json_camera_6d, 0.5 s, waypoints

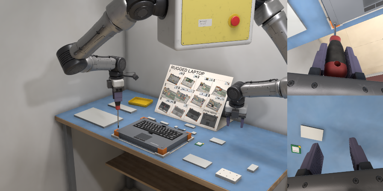R 435 130 1695, 7 87 49, 94 10 -31, 52. L -129 11 1764, 1 94 35, 26 33 -91, 31. Base. Camera 829, -1 -94 -34
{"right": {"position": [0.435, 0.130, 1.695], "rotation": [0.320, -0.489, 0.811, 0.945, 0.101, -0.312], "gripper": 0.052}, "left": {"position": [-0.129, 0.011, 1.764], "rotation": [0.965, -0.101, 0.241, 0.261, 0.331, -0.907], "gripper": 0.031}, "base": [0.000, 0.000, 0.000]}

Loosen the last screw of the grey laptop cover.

{"right": {"position": [0.435, 0.130, 1.695], "rotation": [0.320, -0.489, 0.811, 0.945, 0.101, -0.312], "gripper": 0.052}, "left": {"position": [-0.131, 0.011, 1.763], "rotation": [0.590, 0.272, -0.760, -0.807, 0.214, -0.550], "gripper": 0.000}, "base": [0.000, 0.000, 0.000]}
